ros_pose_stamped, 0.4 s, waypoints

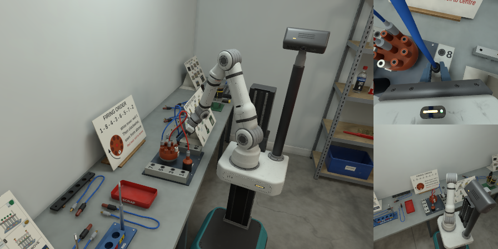R 7 -426 895, 30 -51 -80, -87 -49 -2, 20. Base. Camera 1300 169 1716, -82 -35 -45, -42 91 6
pose: {position: {x: 0.0073, y: -0.4265, z: 0.8952}, orientation: {x: 0.818, y: -0.482, z: 0.274, w: 0.152}}
gripper: {position: 0.0202}
base: {forward: 0.0000, left: 0.0000, turn_left: 0.000}

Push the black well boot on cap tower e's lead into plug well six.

pose: {position: {x: 0.0070, y: -0.4274, z: 0.8777}, orientation: {x: 0.818, y: -0.482, z: 0.273, w: 0.154}}
gripper: {position: 0.0000}
